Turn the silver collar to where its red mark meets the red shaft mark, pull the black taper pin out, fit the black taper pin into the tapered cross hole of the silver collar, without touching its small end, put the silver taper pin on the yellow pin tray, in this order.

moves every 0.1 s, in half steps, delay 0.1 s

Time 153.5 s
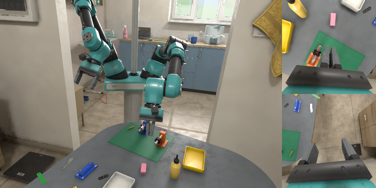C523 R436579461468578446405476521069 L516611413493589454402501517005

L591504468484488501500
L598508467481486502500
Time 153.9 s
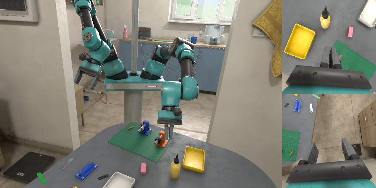C523 R436579461469578446405476521069 L536612406496582443400501508005

L598516467482488500500
L587520471484488501500
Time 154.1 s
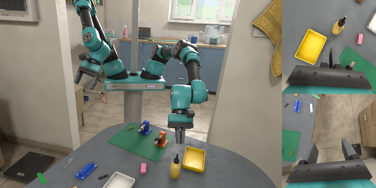C523 R436579461468578446405476521069 L547613402499578438400501503005

L566524478487490500500
L544526486488492501500
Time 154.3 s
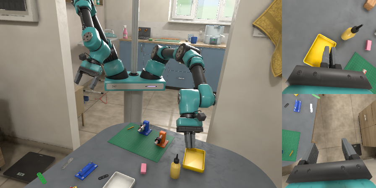C523 R436579461468578446405476521069 L556616399501575434400501499005

L521522492493494501500
L509514495
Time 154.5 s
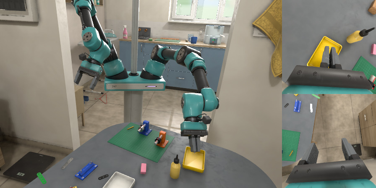C523 R436579461468578446405476521069 L559618398502573431400500497005

L501506498498500499500
hold
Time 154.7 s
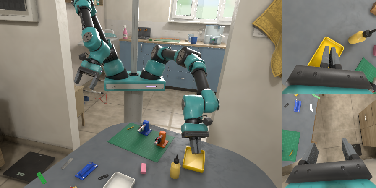C523 R436579461468578446405476521069 L561620397503572430400500496005

hold
hold
L500510500
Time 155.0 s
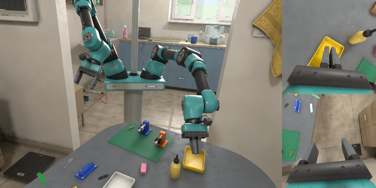C523 R436579461468578446405476521069 L561620397503571430400500496005

L500522500
L501530498
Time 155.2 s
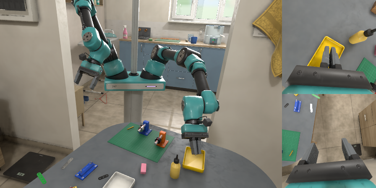C523 R436579461468578446405476521069 L561621397503571430400500496005

L502528496
L502520496
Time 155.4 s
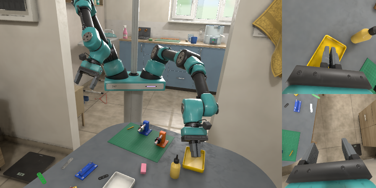C523 R436579461468578446405476521069 L561624397503572430400500496005

L501512498
L501506498
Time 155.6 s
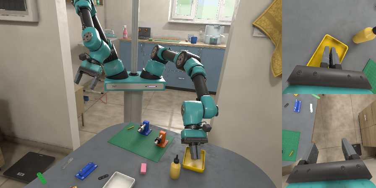C523 R436579461468578446405476521069 L561626396503572430400500496005

hold
L500500500
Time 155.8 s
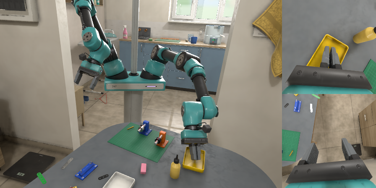C523 R436579461468578446405476521069 L561627396503571430400500496005

hold
L500500500500500500511
hold
